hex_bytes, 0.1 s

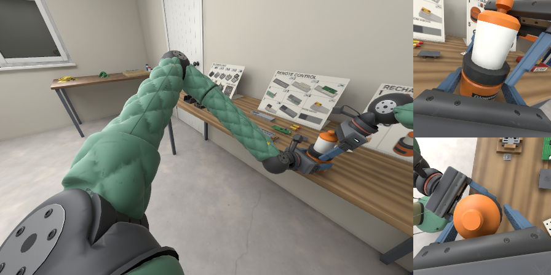R 444 345 443, -39 89 23, 52 0 86, 94. L 437 385 443, 95 17 27, 27 0 -96, 83. Base. Camera 427, 0 54 84, 100 1 0

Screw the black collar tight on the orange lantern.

80B8058068547F37852647FD7FC804800800800552800800800
